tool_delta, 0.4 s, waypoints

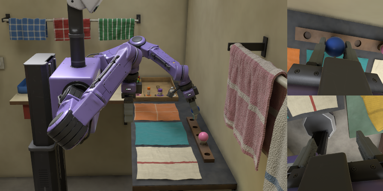R -49 464 1088, 0 100 0, 3 0 -100, 94. L 263 623 1506, 39 92 2, 4 0 -100, 43. Base. Camera 735, 0 34 94, 100 -1 0

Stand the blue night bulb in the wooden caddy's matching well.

R499500500500500500500 L477436436504499489497 B500500500
